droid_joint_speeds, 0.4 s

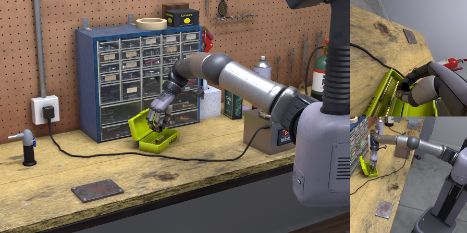R joints 116 37 -64 54 -98 91 48, 419 -559 75, 12 -7 -99, 70 72 3, 20, tips 14 22 104, 17 53 105, 4 56 105, -10 49 102. Torso joints 770. Camera 497 1198 727, -7 -94 -33, -100 7 1

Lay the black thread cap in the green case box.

[-0.10, 0.05, 0.08, -0.08, 0.03, -0.05, 0.02, 0.94, 0.000, 0.000, 0.000, 0.000, 0.000, 0.000, 0.000, 0.000, 0.000, 0.000, 0.000, 0.000, 0.000]
